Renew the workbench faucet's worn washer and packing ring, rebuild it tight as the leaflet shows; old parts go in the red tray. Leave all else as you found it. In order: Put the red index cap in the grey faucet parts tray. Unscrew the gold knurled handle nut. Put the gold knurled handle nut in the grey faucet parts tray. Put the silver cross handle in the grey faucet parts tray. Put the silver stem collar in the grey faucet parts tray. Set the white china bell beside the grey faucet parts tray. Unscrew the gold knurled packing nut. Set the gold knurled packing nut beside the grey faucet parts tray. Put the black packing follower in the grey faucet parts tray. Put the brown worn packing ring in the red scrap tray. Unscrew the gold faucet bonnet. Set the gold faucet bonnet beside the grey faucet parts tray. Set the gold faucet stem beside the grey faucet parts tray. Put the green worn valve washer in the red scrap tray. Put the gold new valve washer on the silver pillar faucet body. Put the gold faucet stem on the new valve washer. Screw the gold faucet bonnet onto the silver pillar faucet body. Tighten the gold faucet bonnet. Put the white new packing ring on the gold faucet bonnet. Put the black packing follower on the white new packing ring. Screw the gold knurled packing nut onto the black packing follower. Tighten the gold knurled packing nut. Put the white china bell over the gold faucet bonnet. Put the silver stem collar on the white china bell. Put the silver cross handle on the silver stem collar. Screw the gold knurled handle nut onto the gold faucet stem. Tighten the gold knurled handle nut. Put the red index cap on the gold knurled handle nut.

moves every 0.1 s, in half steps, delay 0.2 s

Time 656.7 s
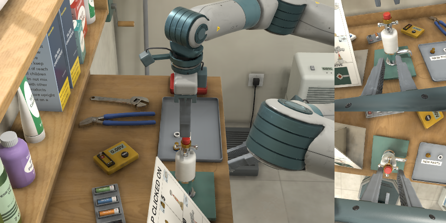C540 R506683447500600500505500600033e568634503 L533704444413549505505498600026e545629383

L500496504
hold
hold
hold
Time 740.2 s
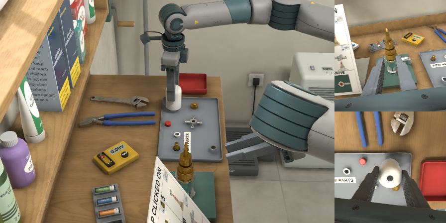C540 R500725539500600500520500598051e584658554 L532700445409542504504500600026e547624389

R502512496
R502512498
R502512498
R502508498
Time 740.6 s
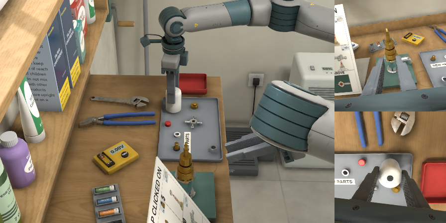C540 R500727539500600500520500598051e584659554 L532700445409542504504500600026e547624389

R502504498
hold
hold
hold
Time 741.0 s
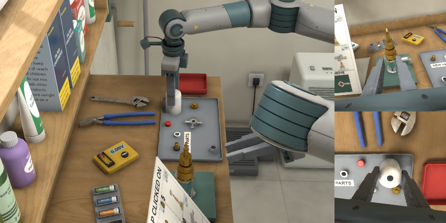C540 R500729539500600500520500598051e584660554 L532700445409542504504500600026e547624389

R502498498500500500513
hold
hold
hold
R502482498
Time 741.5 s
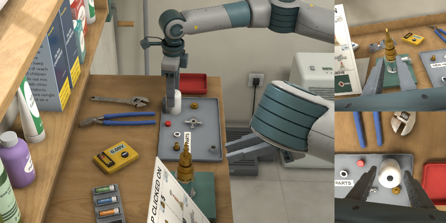C540 R500729539500600500520500598064e584660554 L532700445409542504504500600026e547624389

R502458498
R502432494
R503416486
R504412470500516500500
R506416454500544500500
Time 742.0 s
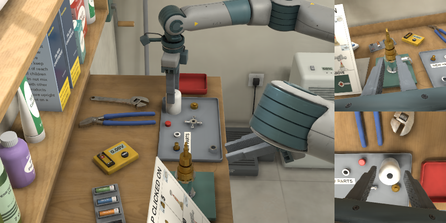C540 R500724539500600500520500598064e584658554 L532700445409542504504500600026e547624389

R507426442500576500500
R507436434500602500500
R508446430500618500493
R508452428500628500500e482466468
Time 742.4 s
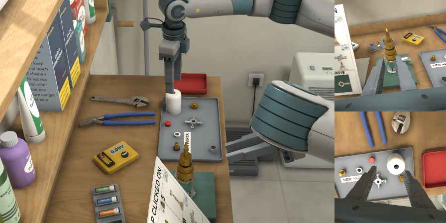C540 R500711533500600500538501592064e584651552 L532700445409542504504500600026e547624389

R508458426500632500493
R508462424500632500500e485458465
R508464422500632500493e487434457
R508466424500634500500e490430455
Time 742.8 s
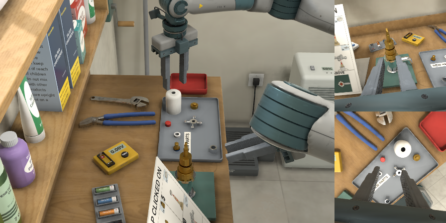C540 R501703523499600500587500549049e582646549 L532700445409542504504500600026e547625389

R508468422500636500500e490438453
R508470420498638500500e488454455
R509472418498638502500e486462455
R509472418498640500500
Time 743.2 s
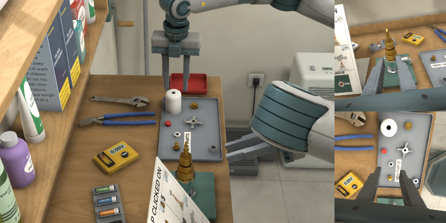C540 R502698511500600501597500478042e581635543 L532700445409542504504500600026e547625389

R509474416500640500500
R509474416500640500500
R509476414500640500500
R509478414500642500500
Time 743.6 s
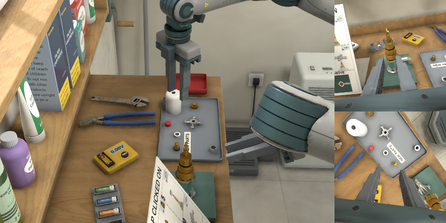C540 R503694498500600500555500416042e579629536 L532700445409542504504500600026e547625389

R509478414500642500500e487466437
R509480412500644500500e489464433
R507480412500644502500
R509482412500646502500
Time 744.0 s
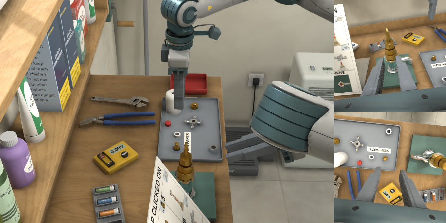C540 R504691484500600500481500402042e577624528 L532700445409542504504500600026e547625389

R509482412500646500500
R509484410500648500500
R507486408500648500500
R510488406500638500500
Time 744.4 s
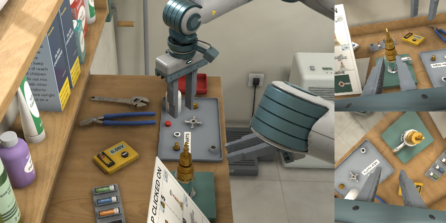C540 R505688471500600500416500445042e577617517 L532700444409542504504500600026e547625389

R510490406500622500500
R509494412500588500500
R508502424500552500500
R506504446
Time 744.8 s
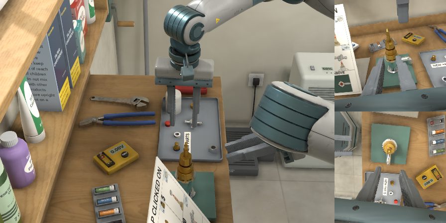C540 R505686456500600500402500519042e576613504 L532700444409542504504500600026e547625389

R504504470
hold
hold
hold
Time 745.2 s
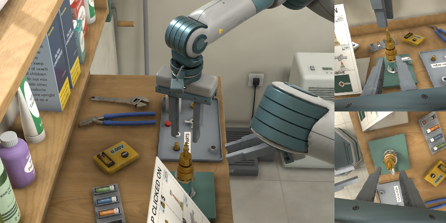C540 R506687446500600500408500540042e575612496 L532700444409542504504500600026e547625389

hold
hold
R504498502
R504500504
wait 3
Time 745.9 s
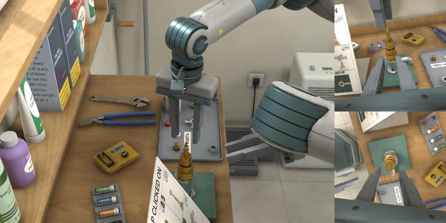C540 R506687446500600500408500540042e575612496 L532700444409542504504500600026e547625389

hold
R502518500
R502540500
R502568500
R504588500
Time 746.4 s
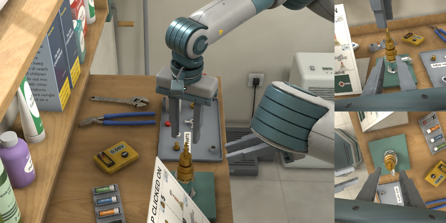C540 R506688446500600500408500540042e575613496 L532700444409542504504500600026e547625389

R504588500e482538501
R504576500
R504550500
R504528498
